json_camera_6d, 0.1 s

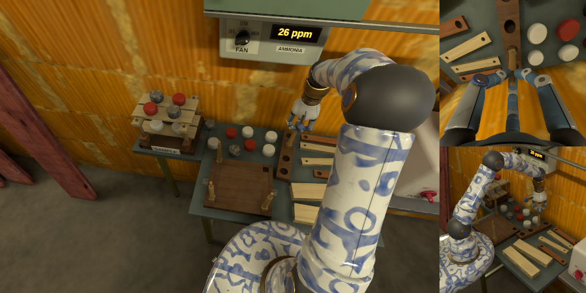R 294 -75 780, 4 50 87, -58 -69 43, 6, tips 0 -13 148, 10 6 148, -8 5 148. Base. Head 18 55. Camera 1556, 0 -57 -82
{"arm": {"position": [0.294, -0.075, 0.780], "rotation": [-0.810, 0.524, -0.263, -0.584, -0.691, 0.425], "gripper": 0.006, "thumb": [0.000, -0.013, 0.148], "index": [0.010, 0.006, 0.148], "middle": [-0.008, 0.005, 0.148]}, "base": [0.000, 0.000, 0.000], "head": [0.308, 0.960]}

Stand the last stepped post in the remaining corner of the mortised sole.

{"arm": {"position": [0.294, -0.080, 0.773], "rotation": [-0.811, 0.523, -0.263, -0.584, -0.691, 0.425], "gripper": 0.000, "thumb": [0.000, -0.008, 0.145], "index": [0.004, 0.002, 0.144], "middle": [-0.001, 0.001, 0.143]}, "base": [0.000, 0.000, 0.000], "head": [0.308, 0.959]}
